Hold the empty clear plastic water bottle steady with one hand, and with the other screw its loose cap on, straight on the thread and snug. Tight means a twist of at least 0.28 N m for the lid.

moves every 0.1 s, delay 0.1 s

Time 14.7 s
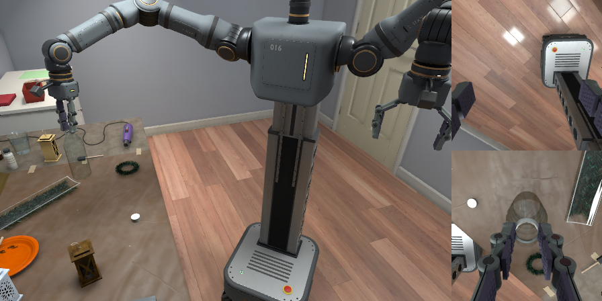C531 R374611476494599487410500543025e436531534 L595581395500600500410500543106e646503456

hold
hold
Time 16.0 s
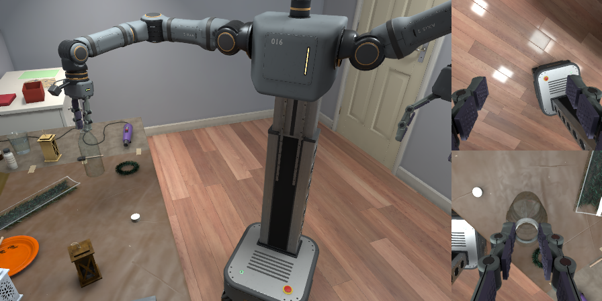C531 R384618481495599487410501543025e435558554 L596575377469594485423484562084e663524451

R521524484499500498500 L508510465488509516500
R520517476 L509526467489509515500
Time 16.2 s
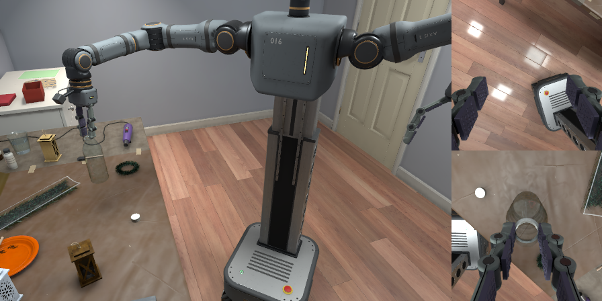C531 R387623479496599487410502543025e436568553 L597575370459589480428482567084e667535449

R518511469 L506541469491509514500e504569485
R516506461 L503553473493508512500e498566489
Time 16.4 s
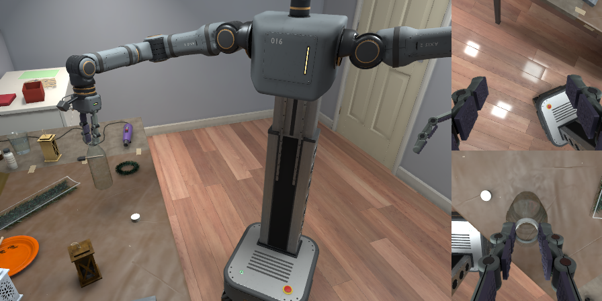C531 R390626475497599486410504543025e437579549 L599580364449583478434479573084e668550446

R515502456 L501557476494506511500
R518500456 L494557477493506511500
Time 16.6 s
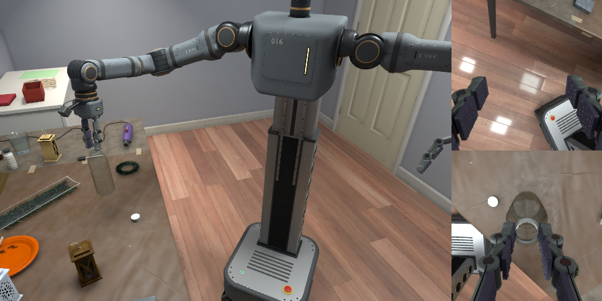C531 R393627467497599486410504543025e440589539 L599590359442578478440477577084e667561444

R523499459 L486555477491506512500
R526498461500499501500 L474550477489507513500
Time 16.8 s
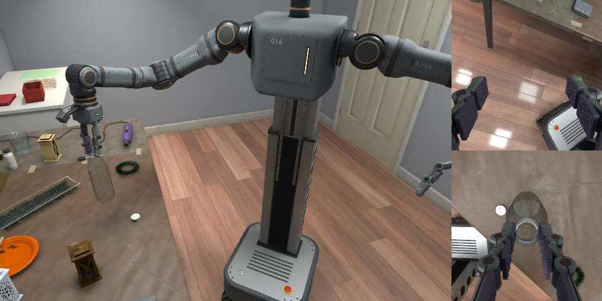C531 R396627459498599486410504543025e442595530 L598601355435573477445476580084e663576443

R527498461 L464545480488507513500
R528499460500499501500 L456541485489507512500
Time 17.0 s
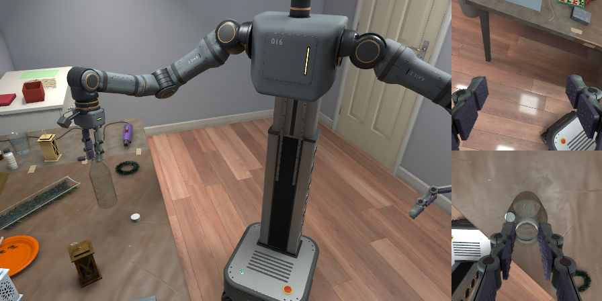C531 R401627452497599486409503542025e445599522 L593610350428565475451477584084e656588441

R529500460 L452539490490506510500
R530499461 L449537495492506509500
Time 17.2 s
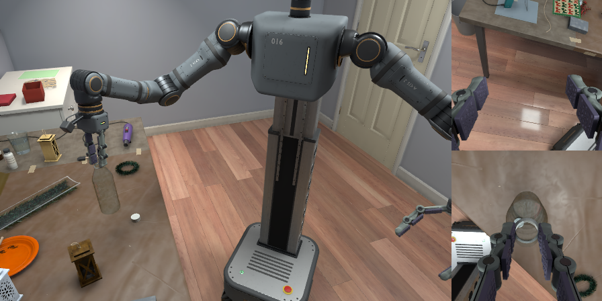C531 R406627444497599486409503542025e449602514 L585618347423558475456479587084e647598440

R531499463 L448535500493506508500
R532498464500499500500 L447533505494506507500
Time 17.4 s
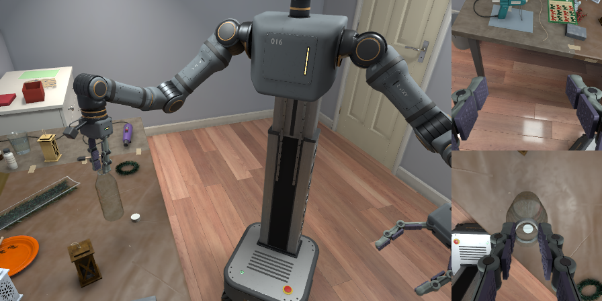C531 R411627437497599487409502542025e453604507 L576625346418552475461481590084e639604439

R533499464 L446531509495507505500
R533498464 L445528512496507505500
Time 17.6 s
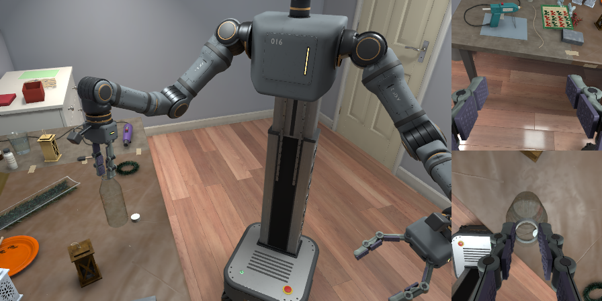C531 R417627430497599487409502541025e458605500 L566631347415548477465483592084e631609440

R534499465499499501500 L444525515496507505500
R535499466 L443522517496507505500
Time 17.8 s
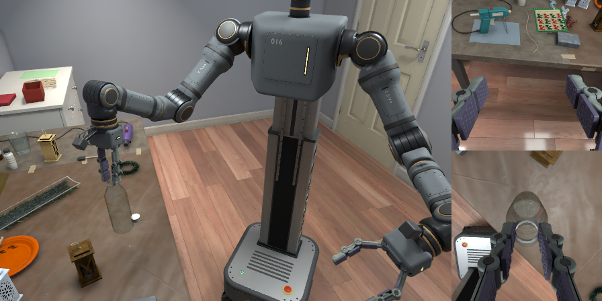C531 R423627424497599487409502541025e463606494 L556636349413545480470484594084e623613440

R536499467 L442519520496507504500
R537498468500499500500 L442516522496508504500
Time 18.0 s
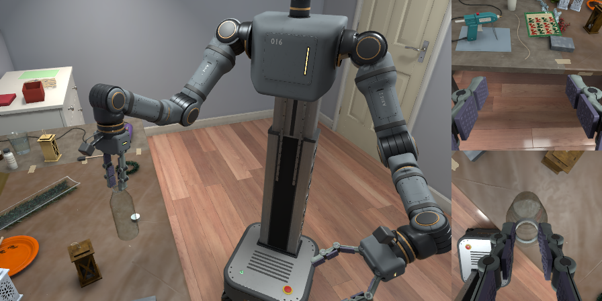C531 R429627417496599486408502540025e469606488 L546641352411541483475486596084e616616441

R537498468 L442513523496508504500
R537498468 L442510525496508504500
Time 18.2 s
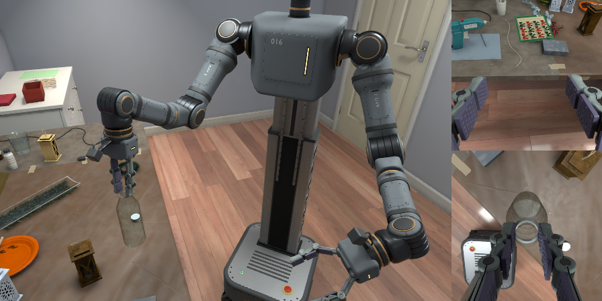C531 R436627411496599487408501540025e474605483 L535644356409539486480488597084e609617442

R538499469 L443508527496508504500
R539499470499499501500 L443505529496508504500
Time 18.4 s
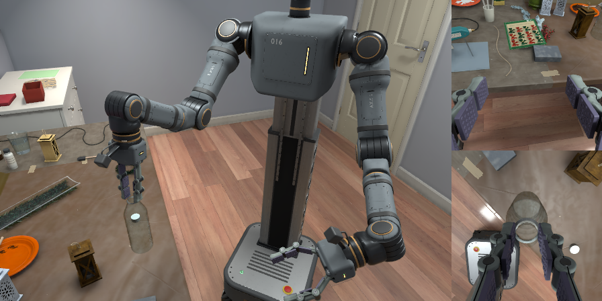C531 R442627405496599487408501540025e479603478 L524646360407536490485490598084e602619443

R540498471 L444503530496509504500
R540498472 L444500532496509504500
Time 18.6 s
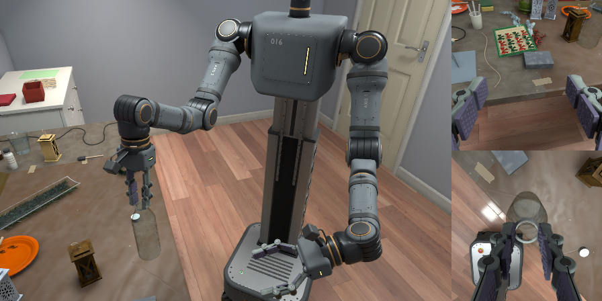C531 R449627399495599487408501539025e484602475 L514647365406533494491492599084e595619445

R539498472500499500500 L445498534496509504500
R535498475 L446496535496508504500
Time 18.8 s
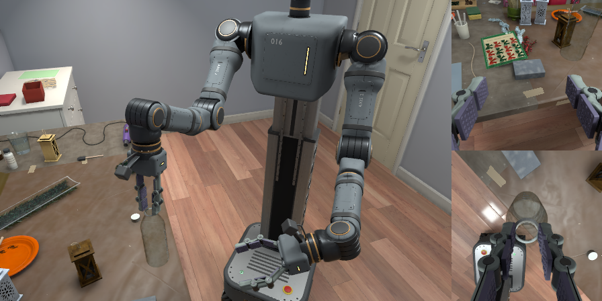C531 R456627394495599487408500539025e489600471 L504647370405531499497494600084e589619446

R530499479 L448494535496508504500
R522499486 L458494530496507503500
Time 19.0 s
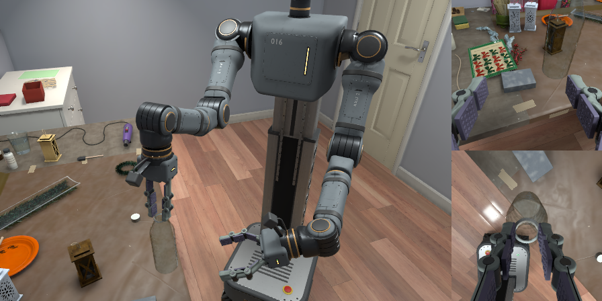C531 R462627389495599487408500538025e492597469 L494647376404528503502497600084e583618448

R515499491 L470494522497506502500
L485496513
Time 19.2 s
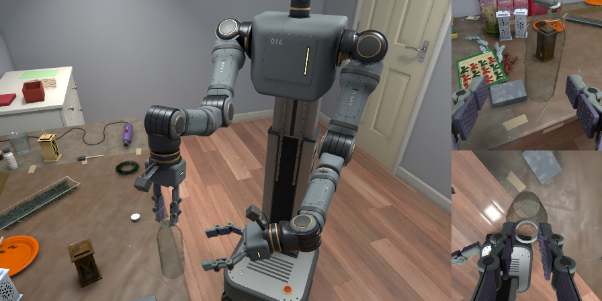C531 R466627387495599487408500538025e494596467 L486646381404527506506499600084e579617449

hold
hold
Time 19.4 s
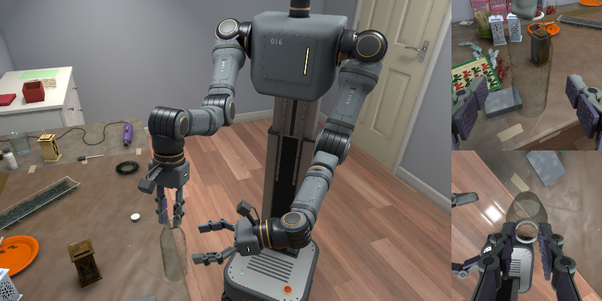C531 R467627386495599487408500538025e494596467 L483646384404526508508500600084e578617450

hold
hold
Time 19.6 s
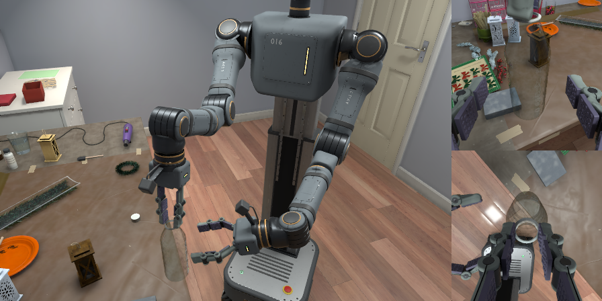C531 R467627386495599487408501538025e494596467 L484646384404526508508500600084e578617450

hold
R501499501500500501500
L501498502
hold
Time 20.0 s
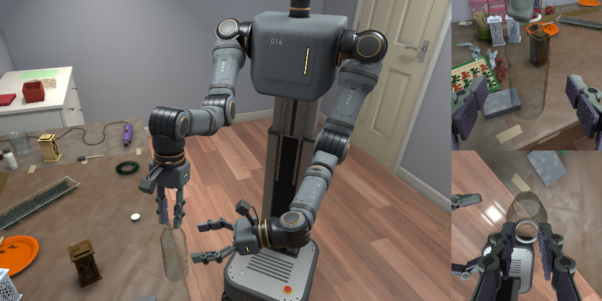C531 R467627386495599487408500538025e495596467 L484646384404526508508500600084e578617450

hold
R500498502
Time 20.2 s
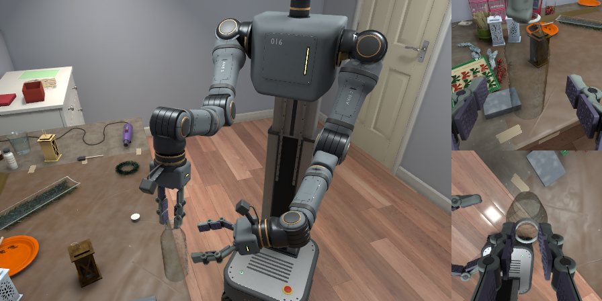C531 R468627386494599487408500538025e495596467 L484645384404526508508500600084e578617450

L500498502
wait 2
L495500502
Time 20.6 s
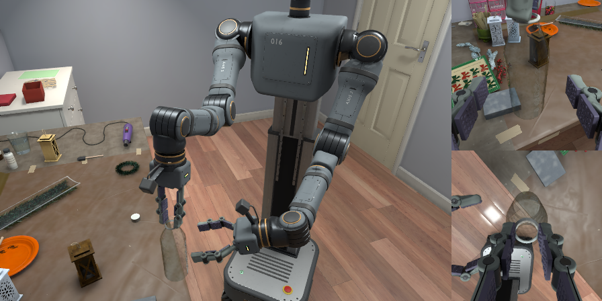C531 R467627386494599487408500538025e495596467 L484645384404526508508500600084e578617450

L487502502
L475504503
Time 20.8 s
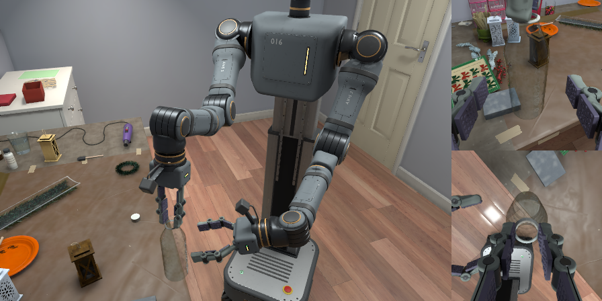C531 R467627386494599487408500538025e495596467 L483646384404526508508500600084e577616449

L468506504
L468506505
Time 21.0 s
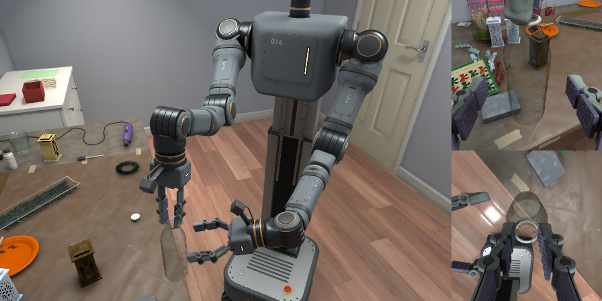C531 R467627386494599487408500538025e495596467 L478647384404526508508500600084e573613447

L474505504
L483503503
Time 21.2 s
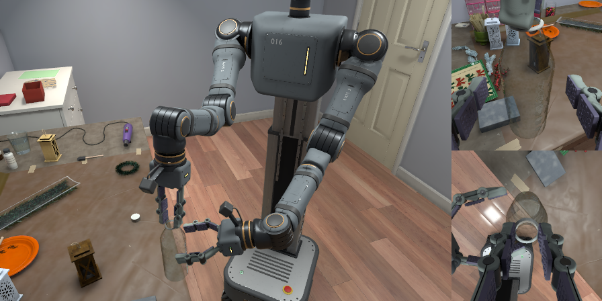C531 R467627386494599487408500538025e495596467 L472648385404526508508500600084e570610445

L490501503
L496500502
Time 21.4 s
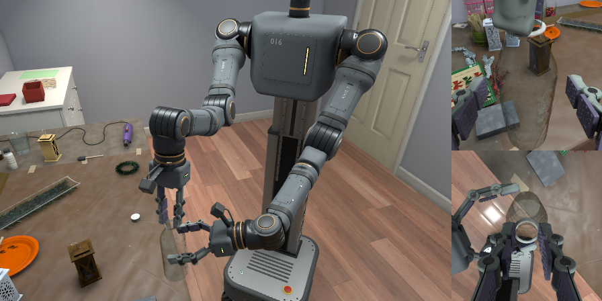C531 R467627386494599487408500538025e495596467 L468649385404526508508500600084e568608444

hold
hold
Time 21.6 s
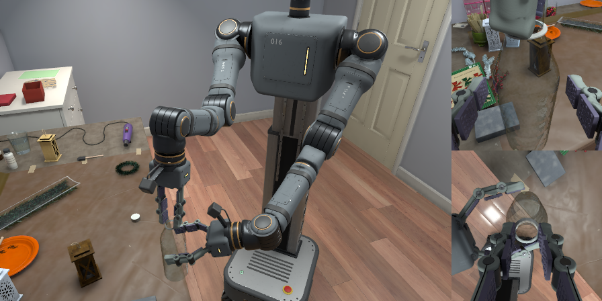C531 R467627386494599487408500538025e495596467 L468649385404526508508500600084e568608444

L501498502500500500469
hold
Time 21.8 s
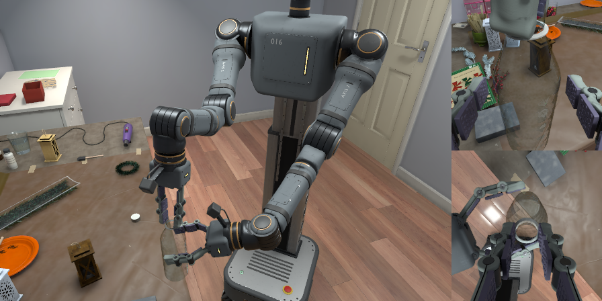C531 R467627386494599487408500538025e495596467 L468649385404526508508500600084e568608444

hold
hold
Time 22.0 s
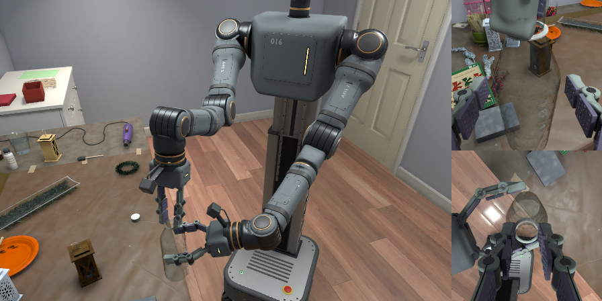C531 R467627386494599487408500538025e495596467 L468649385404526508508500600073e568608444

hold
hold
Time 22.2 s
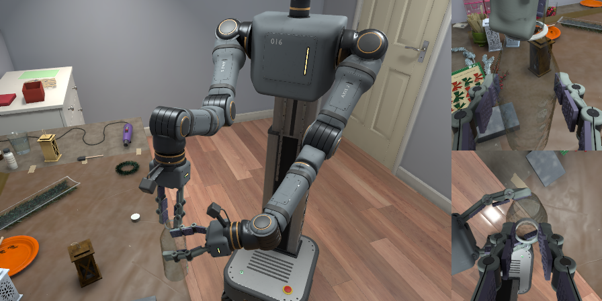C531 R467627386494599487408500538025e495596467 L468649385404526508508500600059e568608444

hold
hold
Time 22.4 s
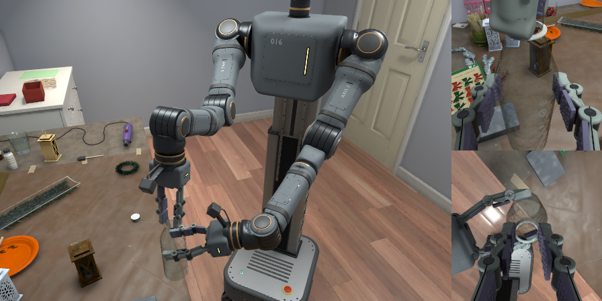C531 R467627386494599487408500538025e495596467 L468649385404526508508500600057e568608444

R501499501500500500530
hold
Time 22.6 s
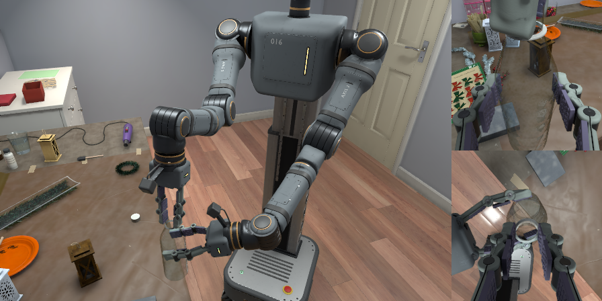C531 R467627386494599487408500538025e495596467 L468649385404526508508500600056e568608444

hold
hold
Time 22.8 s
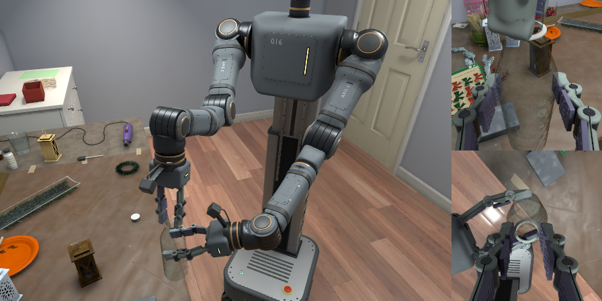C531 R467627386494599487408500538039e495596467 L468649385404526508508500600056e568608444

hold
hold
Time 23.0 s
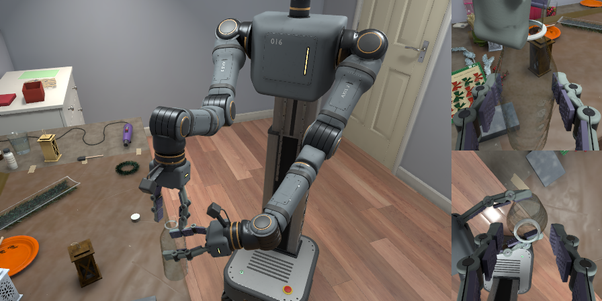C531 R467627386494599487408500538055e495596467 L468649385404526508508500600056e568608444

R501498502500499500500
R501491502501496500500
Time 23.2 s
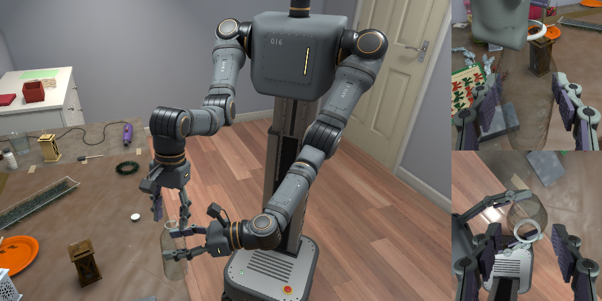C531 R467627386494599487407500538055e495596467 L468649385404526508508500600056e568608444

R498483503501492500500
R487476507501487499500
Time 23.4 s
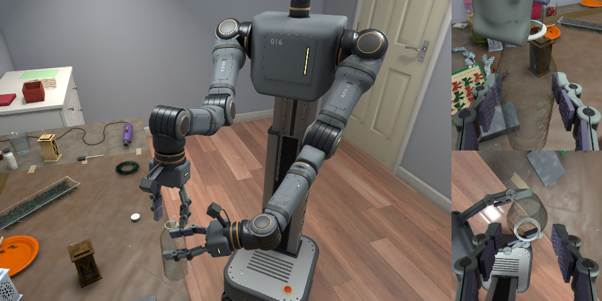C531 R467625386495599488406499534055e494595467 L468649385404526508508500600056e568608444

R474476512501484499500
R461488520502482499500
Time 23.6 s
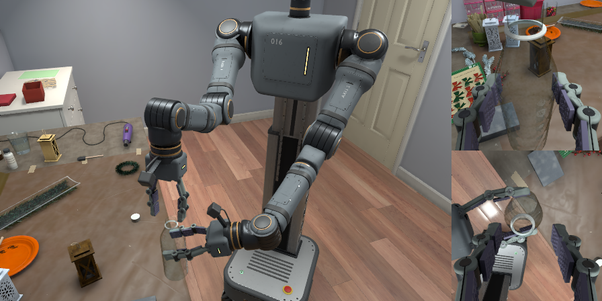C531 R463621387497599488403500525055e491593466 L468649385404526508508500600056e568608444

R454503527502481500500
R456518534502481500500
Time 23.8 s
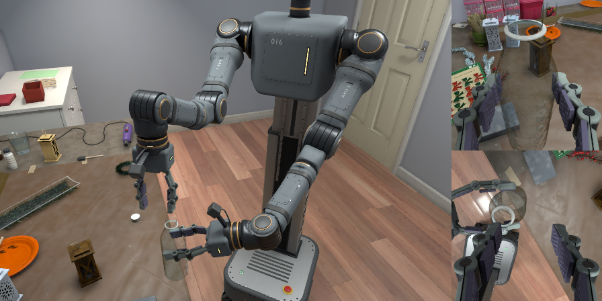C531 R455620392499599489401500513055e485594468 L468649385404526508508500600056e568608444

R462527538502481500500
R470533541502481500500
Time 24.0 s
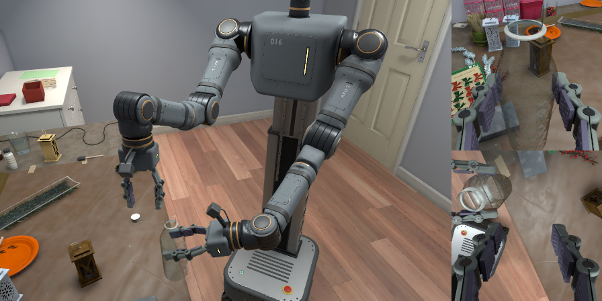C531 R448625398500599490400500501055e480598473 L467649385404526508508500600056e568608444

R475536542502482501500
R478538543502482501500
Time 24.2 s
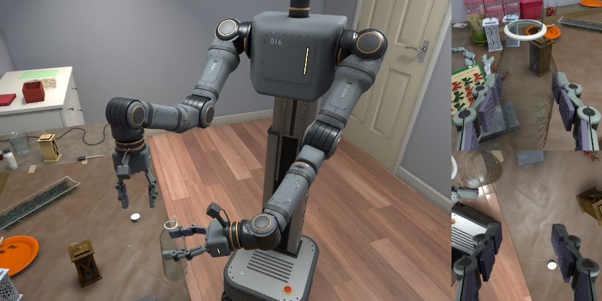C531 R443631405501600491401500490055e477603479 L467649385404526508508500600056e568608444

R480539543502482501500
R481540544502481500500
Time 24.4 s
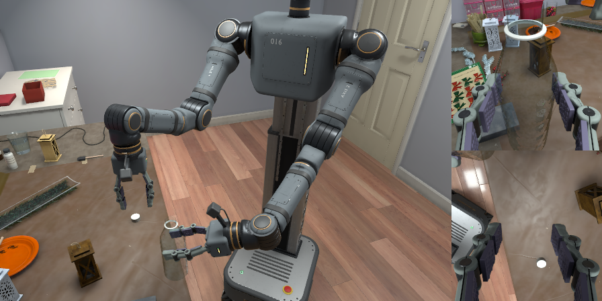C531 R439639413501600492402500478055e474608486 L467649385404526508508500600056e568608444

R483540543502481500500
R483540543502481501500
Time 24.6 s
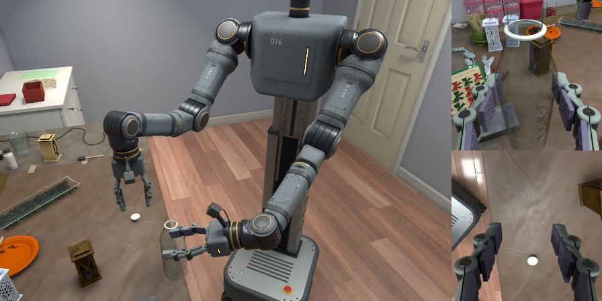C531 R435646421503600493406500467055e472612493 L467649385404526508508500600056e568608444

R483540543502482501500
R483541544502482501500
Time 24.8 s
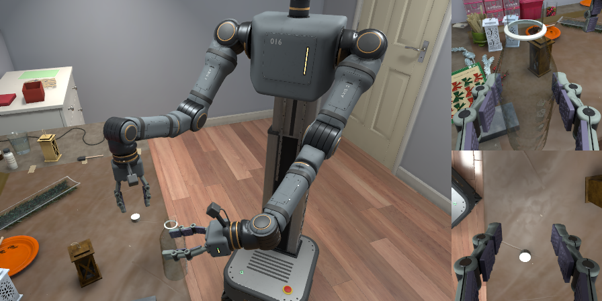C531 R432654428503600495410500456055e470615501 L467649385404526508508500600056e568608444

R483540544502482501500
R483540544502481502500
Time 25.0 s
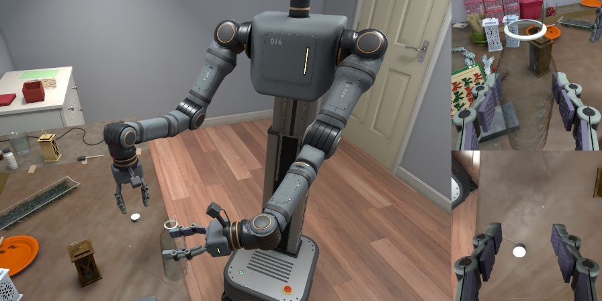C531 R429661436503600496416500446055e468617508 L467649385404526508508500600056e568608444

R483540543502481502500
R484540543501481502500
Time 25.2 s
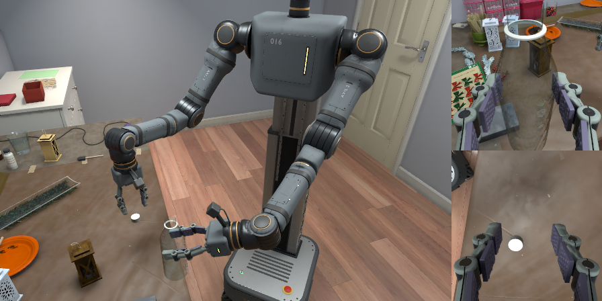C531 R425669444502600498423500436055e467618515 L467649385404526508508500600056e568608444

R484539542501482501500
R486535538501482502500
